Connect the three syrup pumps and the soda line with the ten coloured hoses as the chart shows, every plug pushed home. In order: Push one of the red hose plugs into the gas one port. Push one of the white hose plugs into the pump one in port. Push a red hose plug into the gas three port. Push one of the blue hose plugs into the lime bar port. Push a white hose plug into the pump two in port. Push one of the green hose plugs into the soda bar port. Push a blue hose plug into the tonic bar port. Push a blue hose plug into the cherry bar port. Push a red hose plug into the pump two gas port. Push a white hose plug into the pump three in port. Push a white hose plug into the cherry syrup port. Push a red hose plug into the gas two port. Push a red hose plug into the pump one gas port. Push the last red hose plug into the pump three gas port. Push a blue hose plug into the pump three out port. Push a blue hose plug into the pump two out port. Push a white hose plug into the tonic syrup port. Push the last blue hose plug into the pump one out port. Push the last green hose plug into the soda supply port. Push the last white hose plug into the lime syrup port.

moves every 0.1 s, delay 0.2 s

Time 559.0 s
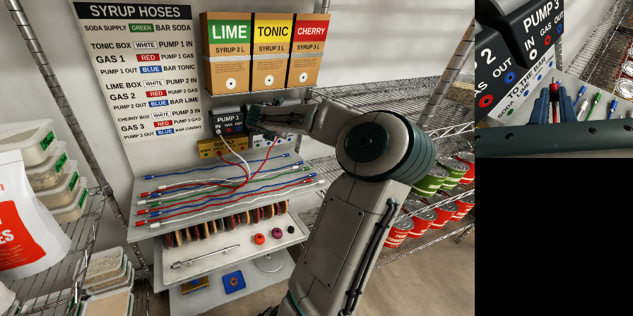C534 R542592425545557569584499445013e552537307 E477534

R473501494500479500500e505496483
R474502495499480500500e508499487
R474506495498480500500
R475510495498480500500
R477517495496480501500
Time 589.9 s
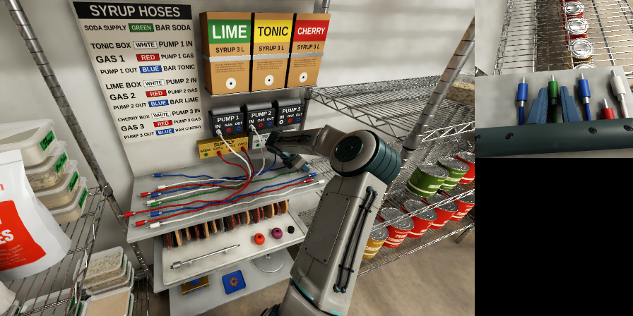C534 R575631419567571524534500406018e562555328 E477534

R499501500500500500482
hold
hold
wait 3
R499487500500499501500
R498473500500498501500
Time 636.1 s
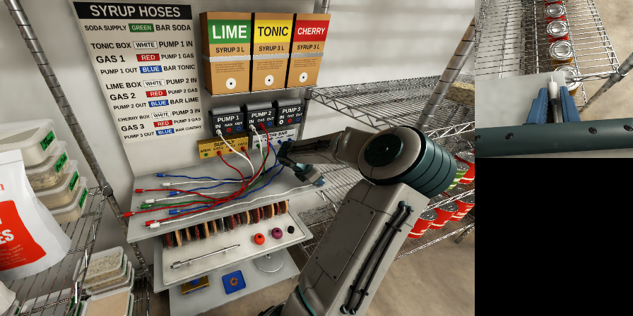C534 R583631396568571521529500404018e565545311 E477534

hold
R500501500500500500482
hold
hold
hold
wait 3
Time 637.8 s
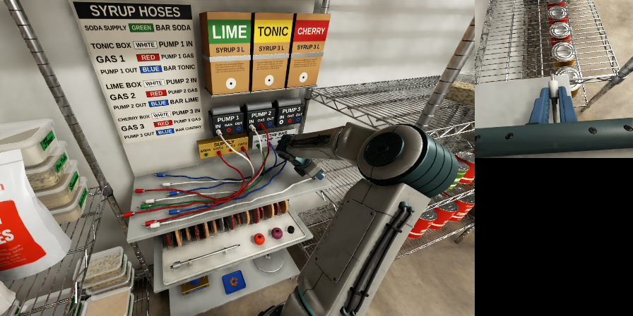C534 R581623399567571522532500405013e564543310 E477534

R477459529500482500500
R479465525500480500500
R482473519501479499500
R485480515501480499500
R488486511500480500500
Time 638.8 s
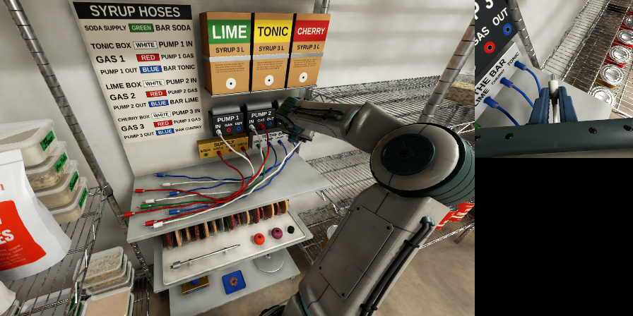C534 R564595418543571556580500440013e564539301 E477534

R491495505500479500500
R492495505500480500500
R492495505500480500500
R492495505500480500500
R492495505500480500500
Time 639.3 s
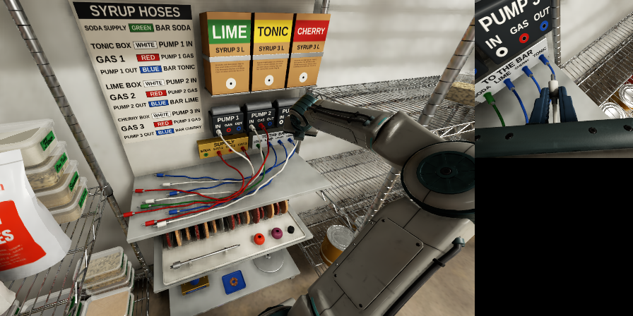C534 R559592421518571568597500474013e574544297 E477534

R491495504500480500500
R491495504500480500500
R492496504500480500500
R493496504500482500500
R493496503500485500500
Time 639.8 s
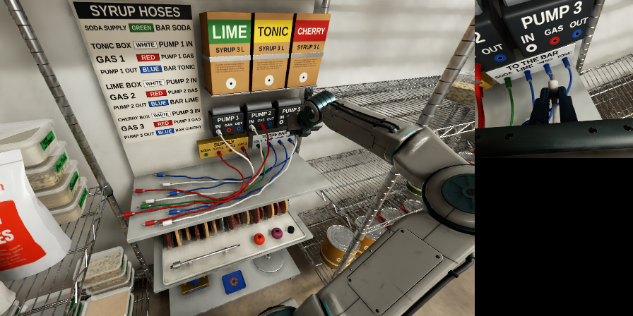C534 R555589423496571571600500505013e586556299 E477534

R495497502500489500500
R496498502500492500500
hold
hold
hold
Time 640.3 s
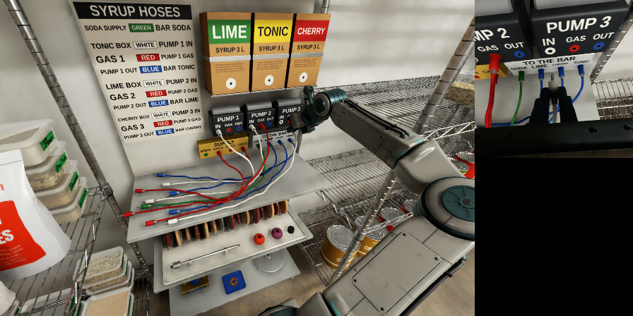C534 R552587425477570567595500532013e592565304 E477534

hold
R497498510
R494496519e492504522
R491497524e490505525
R493499520500500500500e491504521
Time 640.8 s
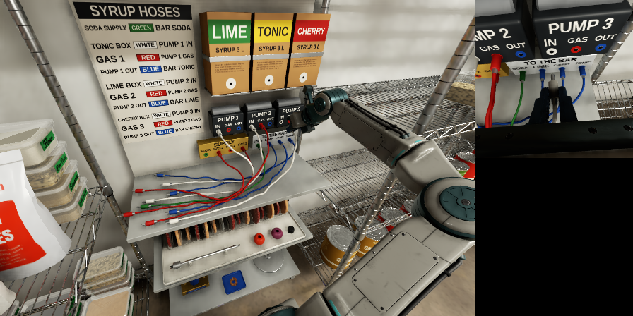C534 R552587426477570567594500533013e592565305 E477534

R495500514
R496500511
R497500509500500500500
R497500509
R496500510
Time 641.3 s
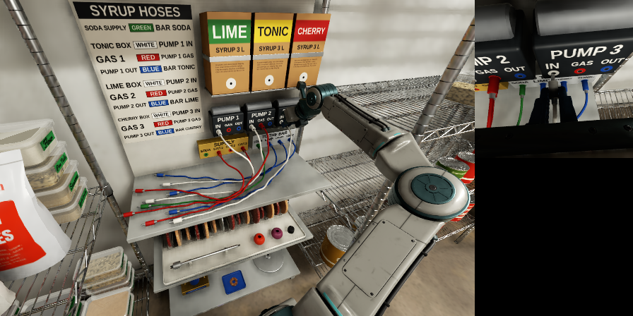C534 R548586435477571567594500533013e588567315 E477534

R496500511
R496500511
R496500511
R496500509
R496500510
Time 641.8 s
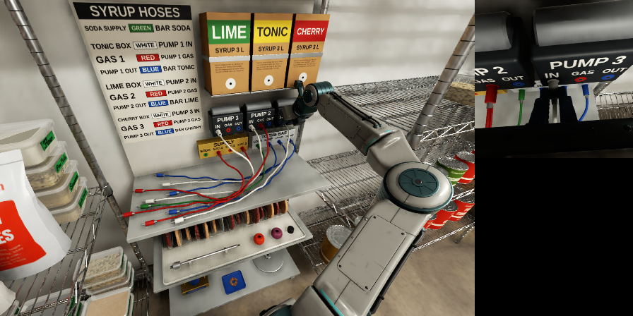C534 R547586439476572566594500534013e585567319 E477534

R496500511
hold
R496500510
hold
hold
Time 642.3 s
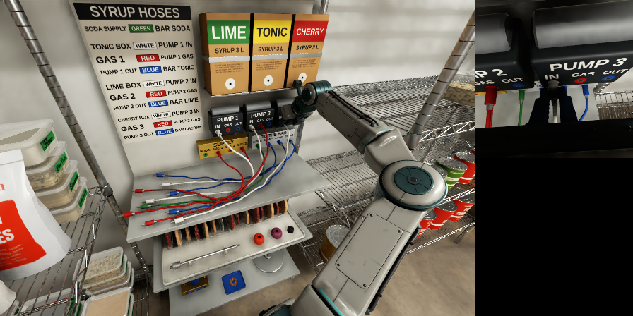C534 R547586440477573565594500534013e584567321 E477534

R499500504
R501500499
R502500498
R501500498
hold
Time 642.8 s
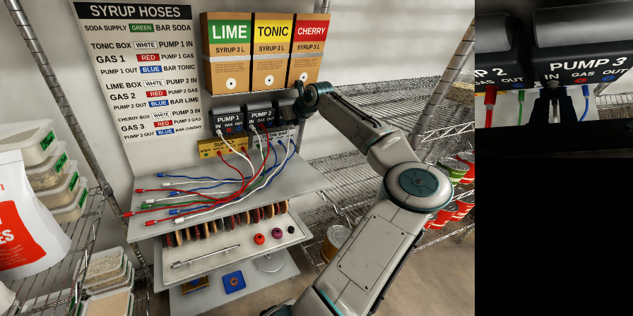C534 R548586439477571566594500533013e585567318 E477534

R501500498
R502500498
hold
R502500499499500500515
R502500500499500500511
R500500501
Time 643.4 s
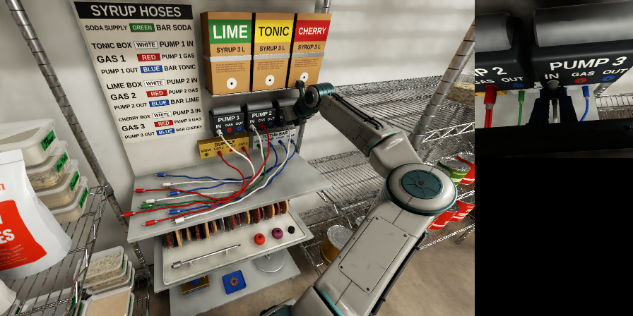C534 R548586439476570567594500534013e586568317 E477534

hold
R499500500
R498500500
hold
R499500500
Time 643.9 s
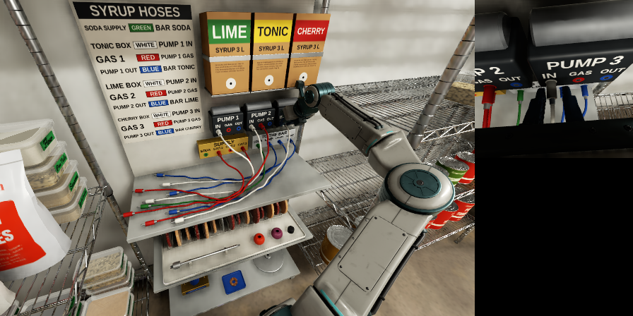C534 R548587439476571566594500534024e586568318 E477534

hold
hold
R503491490
R505481479500499500500
R498474465501496500500
R487476458500492500494
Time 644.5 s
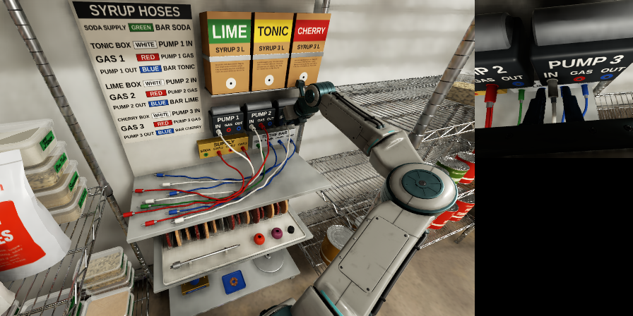C534 R549585436476571566594500534024e586567317 E477534

R473482453500488500500e511495473
R464488453500485500500e511500479
R458494454500483500500e511504484
R456496455499482500500e509506489
R455498457499480500500e508509496
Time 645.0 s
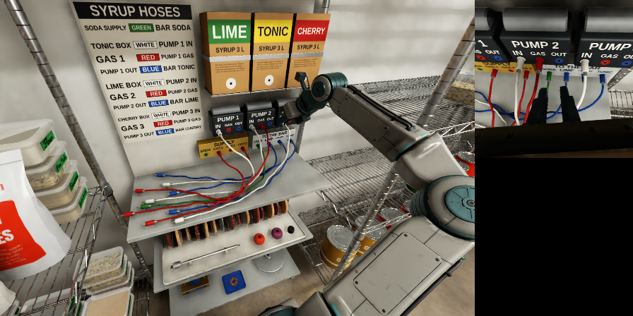C534 R538575415465570562587499549018e591563304 E477534

R454501459499479500500e507511502
R455504462500479500500e506512507
R455505465500479500500e504513512
R457506468499479500500
R457507469499478500500
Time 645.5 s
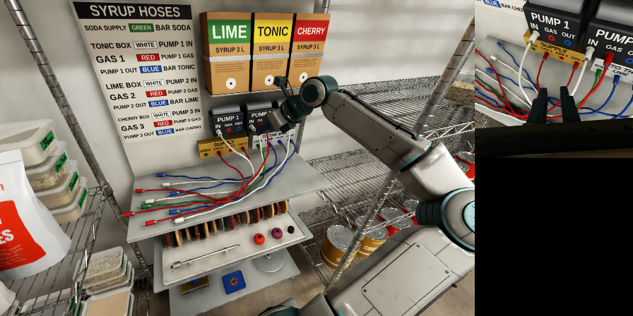C534 R516575395447571547566499575018e595567301 E477534

R457507469499478500500
R458507468500479501500e496513524
R458506469500480501500e494512526
R459507468500479500500e491511527
R459507469500479500500e487508528
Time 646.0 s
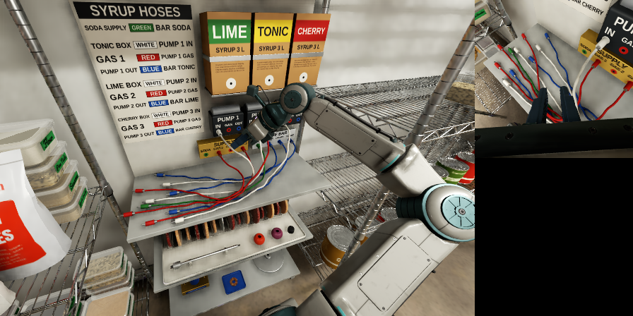C534 R495578379434571525535499594018e594572310 E477534

R459507469500479500500e484508529
R459509469499480500500e482508530
R459515470499480500500
R461525472500480500500
R464535476500481500500e483511526
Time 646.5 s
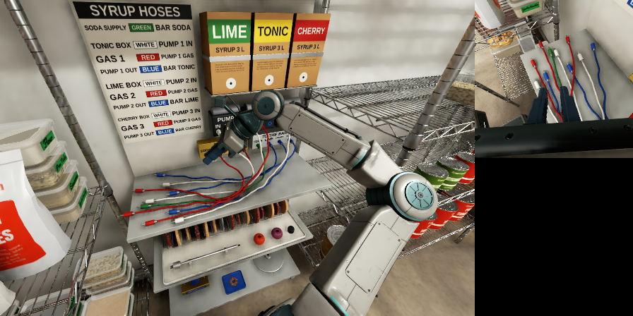C534 R475582364430571500501500600018e588577324 E477534

R471545481500484500500e488509518
R478550487500487500500e492503510
R485549492500490500500e495506508
R489543496500493500500e496504506
R493532498500496500500e498500502
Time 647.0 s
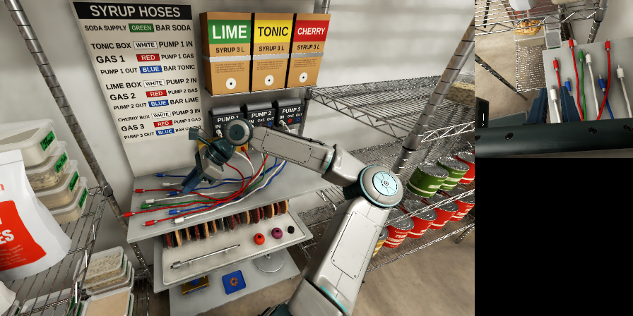C534 R460602354432571481472500596018e580581335 E477534

R496521499500497500500e498498501
R498511499
hold
R500500500
hold
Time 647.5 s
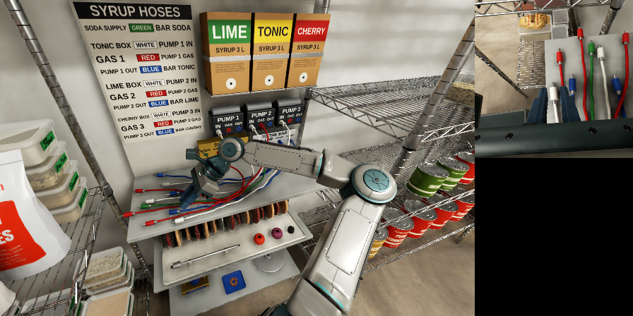C534 R457615352433571476466500594018e578582337 E477534

hold
R497510497500498500500
R494521495500496500500
R493530494500495500500e494503506
R494531495500495500500e495499504
R497527497e497501503
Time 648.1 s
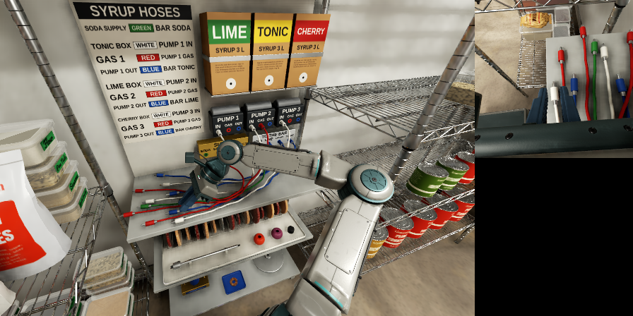C534 R456618351434571474464500593018e578584339 E477534

R499520499e499505504
R500512500e501505502
R500507500
hold
hold
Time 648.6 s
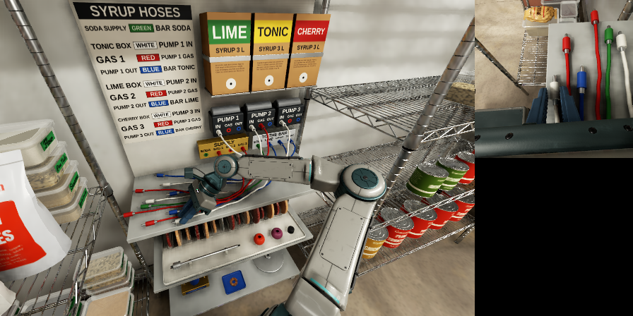C534 R454630350435570471459500591018e576585341 E477534

R500501500501500500482
hold
hold
hold
hold
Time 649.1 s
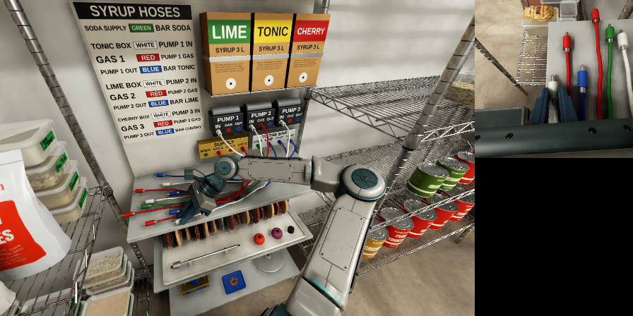C534 R454631350435571472459499591013e576585341 E477534

hold
R500487501
R500471502500501500500
R502454505500503500500
R503446509500506500500
R504441513500508500500
R504441515499509500500e497476486
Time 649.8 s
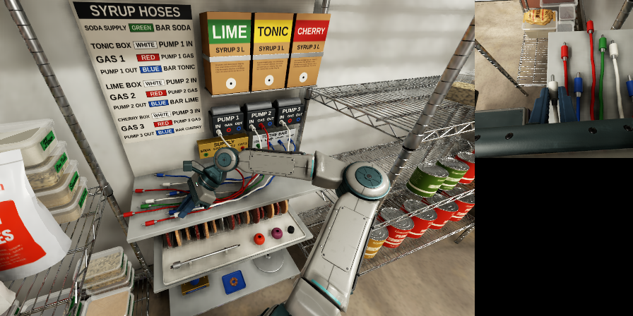C534 R455621351435571473461500592013e576581338 E477534

R505442516499509500500e496478487
R505442516500510501500e495477486
R506442516500510501500
R509443518500511500500
R516447520500512500500
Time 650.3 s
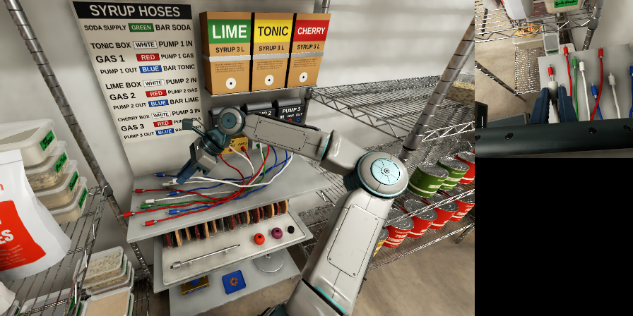C534 R457592359432571483476500597013e575568331 E477534

R524451521500514500500
R535459524500517500500
R543467525500518500500e512489473
R550476524500518500500e517495472
R554482524500518500500e518497472
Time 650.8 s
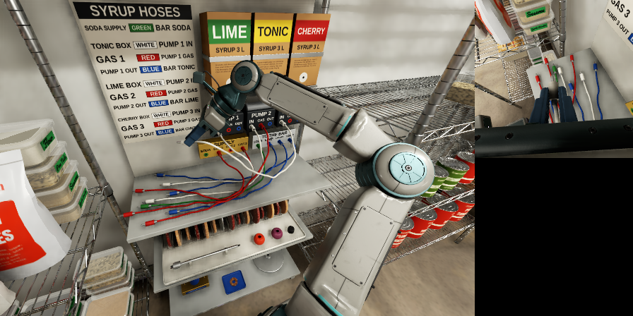C534 R467566369429571499499500600013e573556320 E477534

R555485524500519500500e515496472
R555486524500519500500
R555486524500519500500
R555486524500519500500
R556486524500519499500
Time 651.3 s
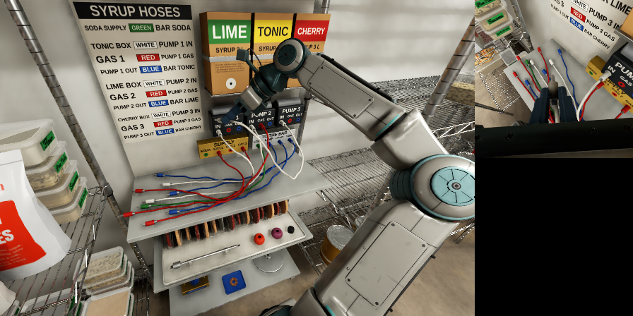C534 R493557381432571521530500595013e581554307 E477534

R556486524500518499500e502495486
R556485524500519500500e500496489
R556485524501519500500e498495492
R557485524501519499500
R556485524501519499500
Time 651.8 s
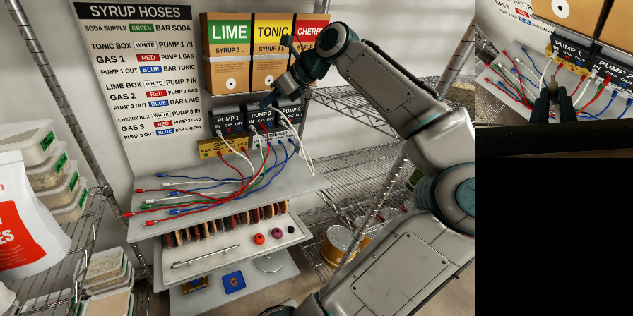C534 R518550392441571539556500583013e583552298 E477534

R556486525501519498500
R553487525503519496500
R546490525505517492500
R537493523507515488500
R526496520509512485500
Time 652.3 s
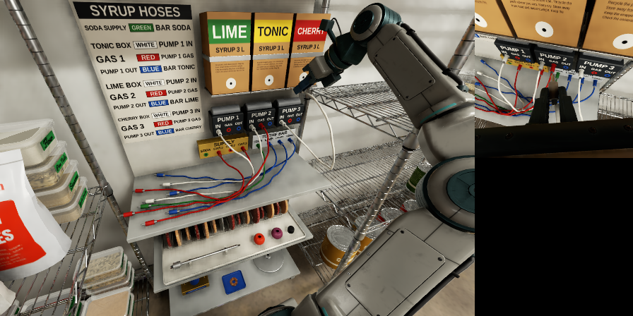C534 R549542405461571559582497558013e579548297 E477534

R518498516509510483500
R512500514509508482500
R508501513508506482500
R506501512507505483500
R505501510506504486500e491492495
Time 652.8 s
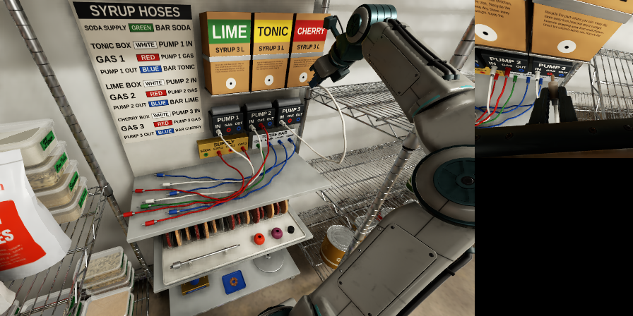C534 R563540415491568573587470538013e573543295 E477534

R504501507504503489500e494495497
R504500505503502493500
hold
R500500501
R500501500500500499500
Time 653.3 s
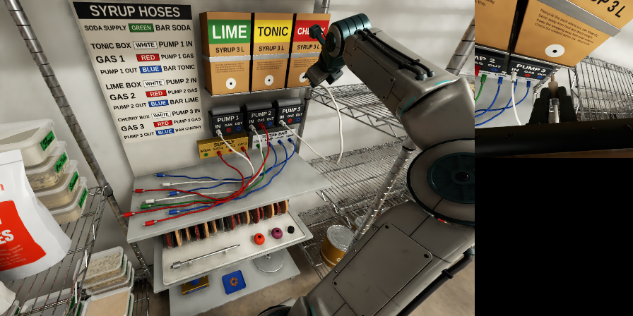C534 R565541419510561579580448529013e569539292 E477534

hold
hold
hold
hold
hold
hold
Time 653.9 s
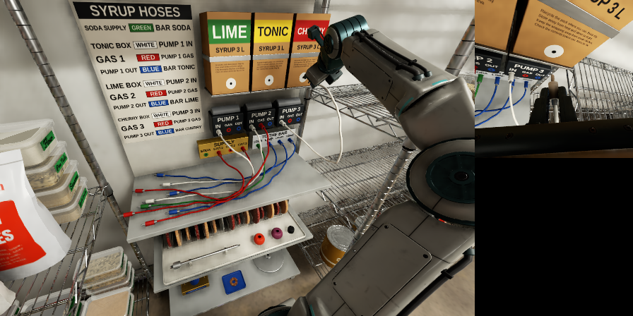C534 R566541419512560579579447529013e569539292 E477534

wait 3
R497498510
R494497520
R491498525
R493498520
R495498514
R496500511
R497500509
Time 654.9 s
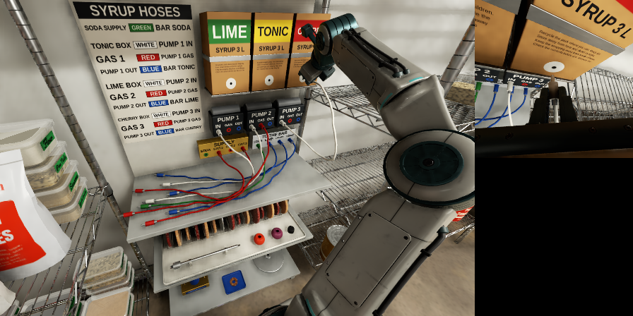C534 R563541426511560579579447529013e566540301 E477534

R497499509
R495500510500500500500
R494500511
R495500510
R495501511501499501500
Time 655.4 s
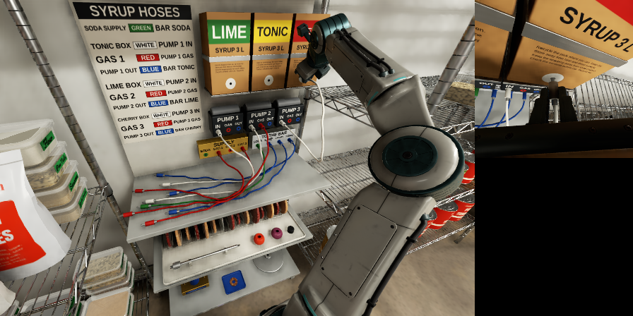C534 R562540432512560579580446528013e564542307 E477534

R496501510
R495501509
hold
hold
hold
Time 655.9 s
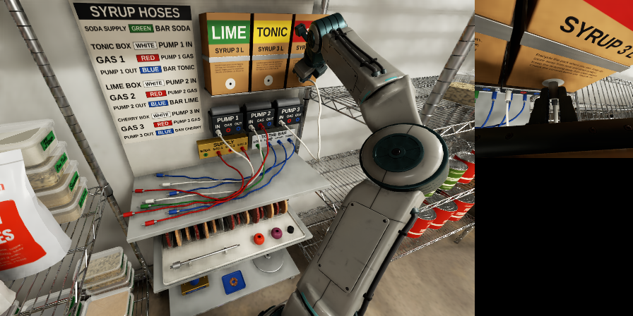C534 R561540434512561578580447529013e563542310 E477534

R499500503
R501500499
R502500498
R501500498
hold
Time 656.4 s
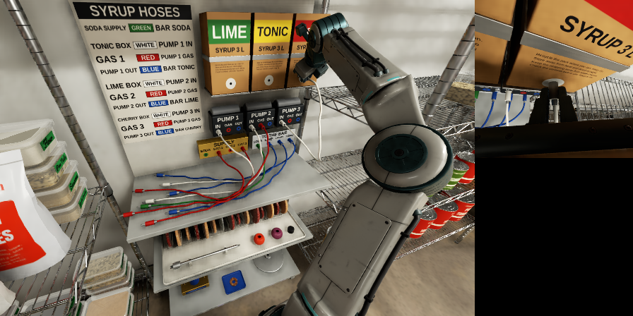C534 R561540434512561579580447528013e564542308 E477534

R501500498
hold
hold
R501500499499500500514
R501501500499500500511
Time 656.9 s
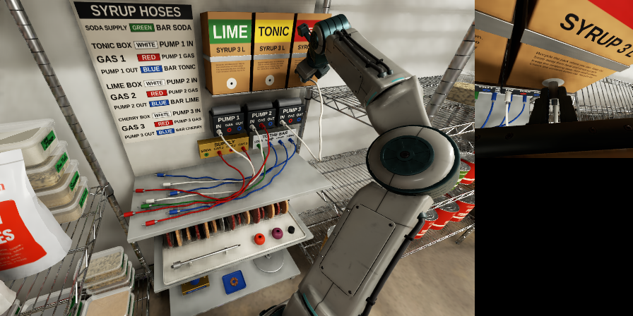C534 R562540433511560579580447528013e565542307 E477534

hold
hold
R499500500
R498499500
hold
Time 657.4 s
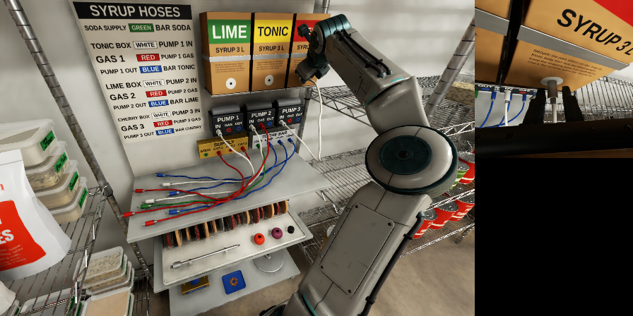C534 R562541433511560579580447529024e565542308 E477534

hold
hold
R503491490
R505482480500499501500
R498477469498497505500
R487483468496493511494
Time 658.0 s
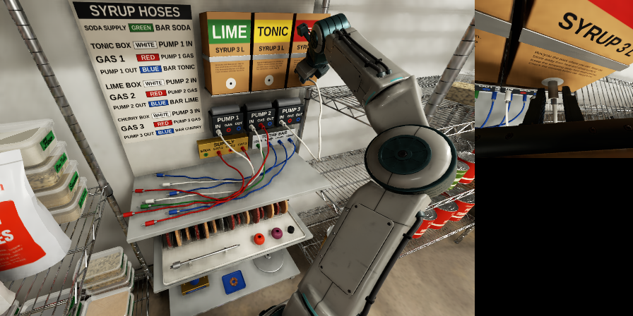C534 R562540432511560579580447529024e564542307 E477534

R477492471493491515500
R473500476492490516500
R470505480491489517500
R468506480491488516500
R465508478491487516500
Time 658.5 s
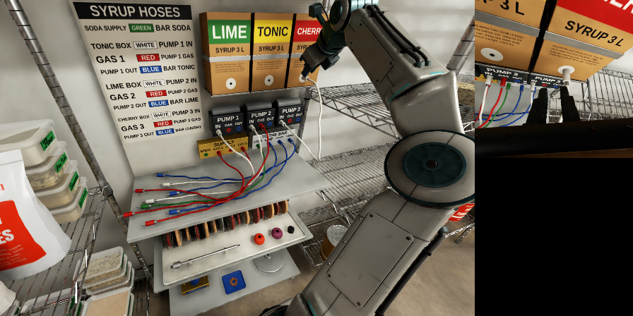C534 R557533419495566575584462539018e567541301 E477534

R460511475491486514500
R455515472491485511500
R450518470492483509500
R447522470495483506500e516511498
R448524470497483503500e515511498
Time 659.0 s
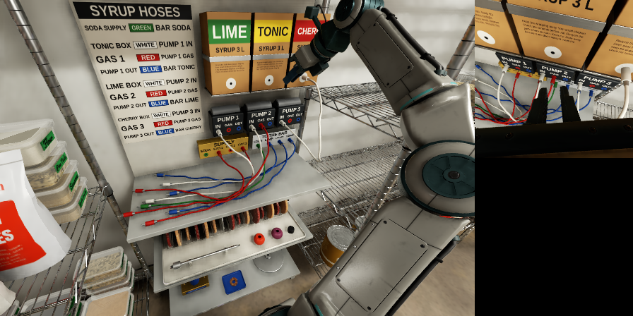C534 R539536408463570561580490560018e573545300 E477534

R448525471499483501500
R447526471499482500500
R448526471500482500500
R449526471500483500500
R449525471500483500500e504509513
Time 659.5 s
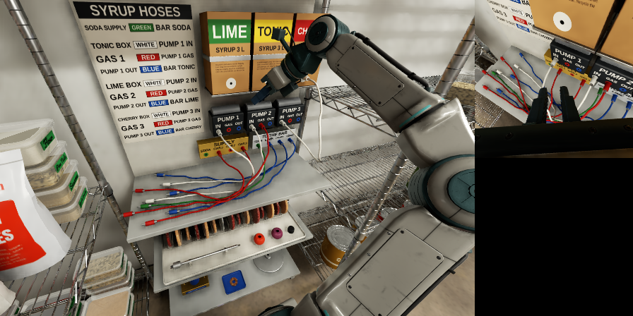C534 R513547393443570543560499580018e579549299 E477534

R449525471499483500500e501509518
R449525472499483500500e498508520
R449525471500483500500e495506521
R449525471500483500500e492506523
R450525471500483500500e489506525
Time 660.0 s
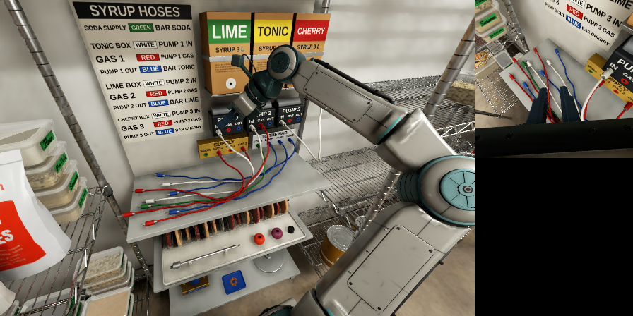C534 R485561377433571522531500595018e580553305 E477534

R450525471500484500500e485505527
R450524471500484500500e482505529
R451527472500484500500
R453531474499484500500
R458538477500485501500
